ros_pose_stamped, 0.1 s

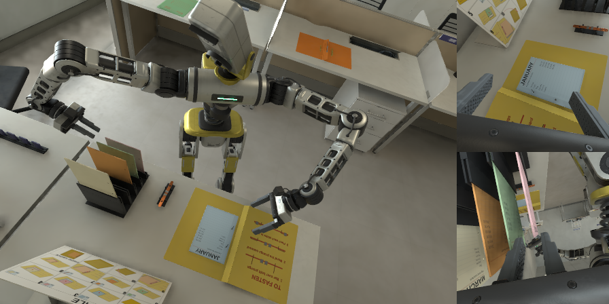R 143 -493 226, 35 84 -41, -92 38 0, 24. L 500 96 236, 11 -73 -68, -93 17 -33, 110. Base. Camera 807 -175 1064, -56 19 -80, 9 98 17
right_pose: {position: {x: 0.1427, y: -0.4933, z: 0.2256}, orientation: {x: -0.466, y: 0.699, z: 0.302, w: 0.452}}
right_gripper: {position: 0.0240}
left_pose: {position: {x: 0.5004, y: 0.0957, z: 0.2362}, orientation: {x: 0.536, y: -0.743, z: 0.356, w: 0.183}}
left_gripper: {position: 0.1100}
base: {forward: 0.0000, left: 0.0000, turn_left: 0.000}

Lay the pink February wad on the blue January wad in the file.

right_pose: {position: {x: 0.1455, y: -0.4878, z: 0.1857}, orientation: {x: -0.466, y: 0.701, z: 0.300, w: 0.449}}
left_pose: {position: {x: 0.5007, y: 0.0959, z: 0.2359}, orientation: {x: 0.536, y: -0.743, z: 0.356, w: 0.183}}
